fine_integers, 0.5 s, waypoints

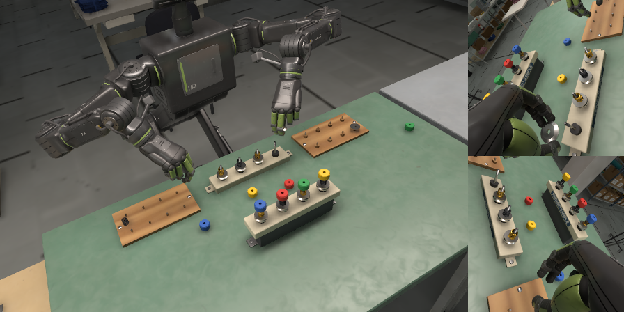R 454 -284 101, -1 0 -100, 79 62 -1, 25, tips 15 27 124, 24 67 126, 6 67 125, -10 40 66, -22 39 60. L 488 37 119, 1 -1 -100, -62 78 -1, 25, tips 15 -26 124, 24 -65 125, 6 -66 125, -10 -43 56, -22 -42 51. Base. Camera 1113 -468 743, -65 35 -67, 55 83 -10
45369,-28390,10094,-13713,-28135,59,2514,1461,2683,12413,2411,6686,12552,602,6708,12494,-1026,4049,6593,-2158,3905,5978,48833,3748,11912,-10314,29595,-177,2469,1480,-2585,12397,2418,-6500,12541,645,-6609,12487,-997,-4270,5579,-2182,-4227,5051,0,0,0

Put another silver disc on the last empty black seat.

43920,-41651,8926,-13715,-28131,72,2545,1470,2715,12424,2414,6705,12554,602,6715,12497,-1033,4035,6522,-2082,3920,5919,48856,1255,11724,-10319,29565,-241,1009,1679,-4335,11943,2199,-5529,12269,611,-5890,12241,-1050,-4228,5655,-2142,-4229,5037,-5,-2,4
